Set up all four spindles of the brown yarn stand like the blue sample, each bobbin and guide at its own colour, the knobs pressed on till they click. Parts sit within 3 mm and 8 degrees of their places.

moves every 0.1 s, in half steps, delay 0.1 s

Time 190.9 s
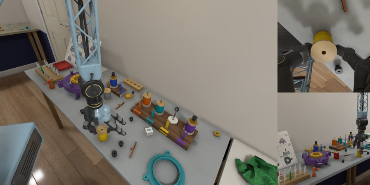C538 R465642351504600500599496516042t500466676i530608670m500531678r470605672e460457346

R506476501i500494503
R526464507r500499500
R552458515500498500500i500496502r500496502
R580458525i500496502r500495503
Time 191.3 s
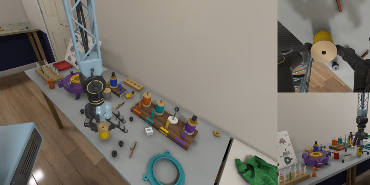C538 R471636353504600500598496517042t500466676i530600674m500531678r470605671e455451342

R600458531500498500500i500496502r500495503
R610458535500496500500
R610458535
R610460535499498498500i500498501
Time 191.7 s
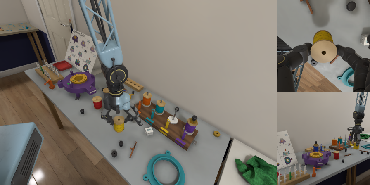C538 R489629358504600500598496519042t500466676i530597676m500531678r470601674e454449339

R610460535499498498500
R611460534501496497500
R610458532
R610458532502498499500
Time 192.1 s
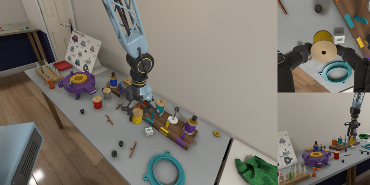C538 R514619366504600500598496521042t500466676i530596676m500531678r470601674e458450338

R610458535500498500500
R610458535500496500500
R610458535
R608460533501498497500
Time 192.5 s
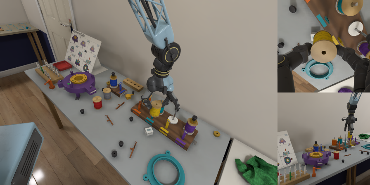C538 R536611373504600500597496523042t500466676i530596676m500531678r470601674e465454339

R606462533501498497500
R595466530
R585474527502498499500
R564496519502498499500
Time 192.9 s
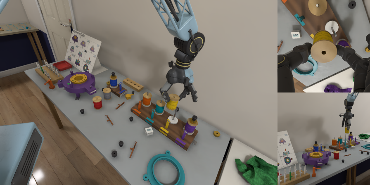C538 R556604379504600500597496524042t500466676i530596676m500531678r470601674e472460341

R544518513
R521526508
R507520503
R500510500
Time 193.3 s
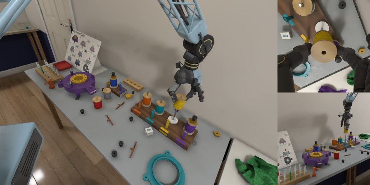C538 R562608381504600500597496525042t500466676i530596676m500531678r470601674e477465343

hold
R498500501
hold
hold
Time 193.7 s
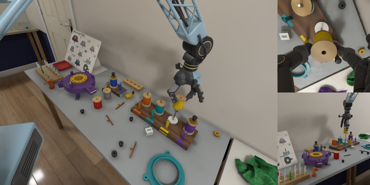C538 R562608381505600501597495525042t500466676i530596676m500531678r470601674e477465343

hold
R500502500
R500504500498500501500
R500508500
R500510500
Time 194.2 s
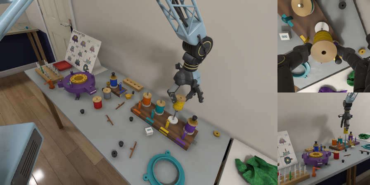C538 R562609381504600500597496525042t500466676i530596676m500531678r470601674e478465343

R500510500
R500510500
R500510500
R500510500
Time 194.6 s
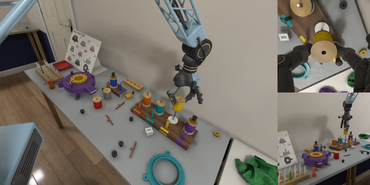C538 R562611381504600500597496525042t500466676i530596676m500531678r470601674e478467344

R500506500
hold
R500500500
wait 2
R500508500
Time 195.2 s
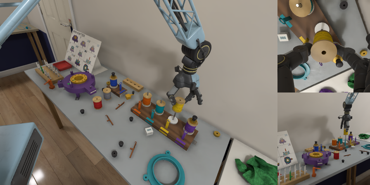C538 R562613381504600500597496525042t500466676i530596676m500531678r470601674e479468344

R500520500
R500542500
R500558500499500503500
R499566498
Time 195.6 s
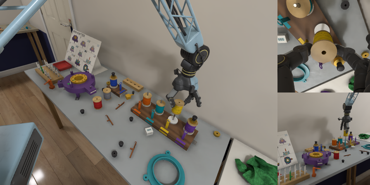C538 R562620381503600500597497525042t500466676i530596676m500531678r470601674e482472346

R500566500
R497556499
R497546499
R500528500
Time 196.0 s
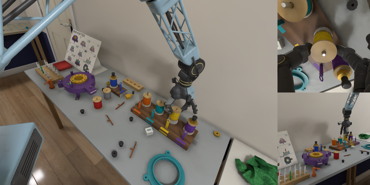C538 R562631381503600500597498525042t500466676i530596676m500531678r470601674e486478348

R499518498
R500506500
hold
hold
